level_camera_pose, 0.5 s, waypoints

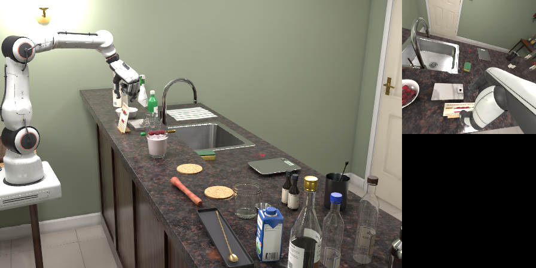R -364 477 2149, -20 96 20, 97 22 -6, 26, tips 21 33 176, 22 100 178, 9 62 105, -14 58 94, -31 56 84. Base. Camera 647, 0 29 96, 100 -1 0
R409619787480596520597522494026t500500500i500500500m500500500r500500500l500500500 B500500500

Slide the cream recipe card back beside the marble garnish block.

R398608776476596516597522513026t500501500r500500499
